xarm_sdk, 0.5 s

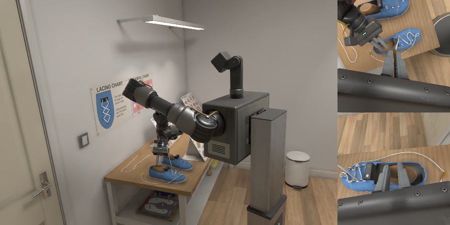R 604 52 98, -35 65 -67, 88 48 1, 17. L 511 57 280, 19 -29 -94, -93 25 -27, 5. Base. Camera -529 1066 852, 68 -69 -25, -72 -69 -7
right.set_servo_cartesian([604.1, 51.5, 97.5, 179.0, -47.9, 119.6])
right.set_gripper_position(132)
left.set_servo_cartesian([510.9, 57.3, 280.0, -163.9, -12.8, -108.9])
left.set_gripper_position(37)
base.move(0.0, 0.0, 0.0)

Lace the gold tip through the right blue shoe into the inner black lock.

right.set_servo_cartesian([604.5, 51.7, 94.4, 179.1, -47.9, 119.3])
left.set_servo_cartesian([510.0, 62.9, 292.4, -164.8, -9.1, -111.2])
left.set_gripper_position(0)
